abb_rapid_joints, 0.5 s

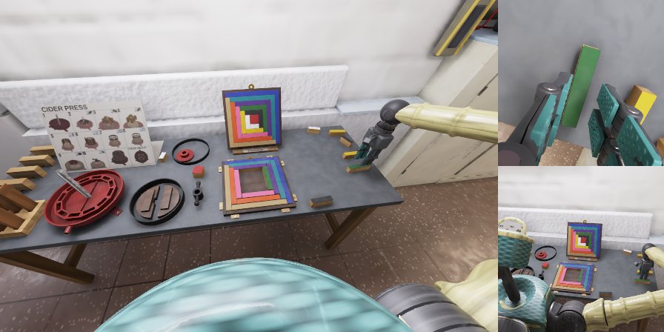R joints 149 74 17 104 -80 -72 -75, 625 -601 784, 0 1 -100, 100 7 0, 30. Torso joints 498. Base. Camera 129 -13 1346, 68 -9 -73, -13 -99 0
MoveAbsJ [148.6,74.0,16.9,104.2,-79.6,-71.9,-74.8], vmax, fine, tool0;
g_MoveTo 30.3;
Set_torso [498.0];
Set_base [0.0,0.0,0.0];

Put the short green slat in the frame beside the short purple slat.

MoveAbsJ [147.9,73.8,16.7,104.1,-80.1,-71.0,-75.3], vmax, fine, tool0;
